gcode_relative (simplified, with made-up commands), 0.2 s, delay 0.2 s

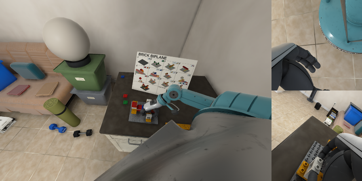R 259 -254 962, -13 12 -98, 65 76 0, 16, tips 17 25 107, 17 67 108, 6 45 63. L -75 280 553, -69 6 -72, -73 -3 69, 52, tips 15 -13 124, 21 -80 125, 4 -80 125. Base. Head -34 49. Camera 95 -44 1494, 54 -37 -75, -57 -82 0

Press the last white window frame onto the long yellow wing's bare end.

T1 G91 G1 X-0.1 Y-0.3 Z13.2 A0.0 B0.0 C0.0 S19.8
T1 M100 (thumb) 0.1 -2.3 0.2
T1 M100 (index) 0.0 1.2 0.0
